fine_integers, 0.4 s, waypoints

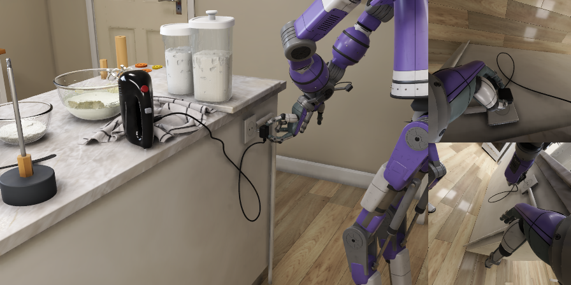R 427 -133 693, 17 0 -98, 0 100 0, 96, tips 16 -12 123, 21 106 124, 4 106 125, -13 107 122. L 394 144 755, 53 84 -13, 5 13 99, 31, tips 14 -22 124, 24 -65 125, 7 -72 125, -10 -43 56. Base. Camera -658 1431 1346, 67 -65 -36, -70 -71 -2
42683,-13329,69331,-20,29678,32,9600,1552,-1227,12272,2089,10556,12409,383,10610,12539,-1264,10709,12197,39430,14389,75512,5550,20395,17722,3145,1444,-2209,12416,2395,-6527,12481,689,-7179,12528,-997,-4279,5577,0,0,0

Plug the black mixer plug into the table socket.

42650,-13310,69322,-27,29682,36,9595,1554,-1227,12271,2092,10554,12411,369,10688,12528,-1260,10708,12199,41305,14892,75549,5606,20254,17699,1684,1533,-3904,12115,2297,-6026,12382,583,-5885,12135,-994,-4248,5597,-1,15,0
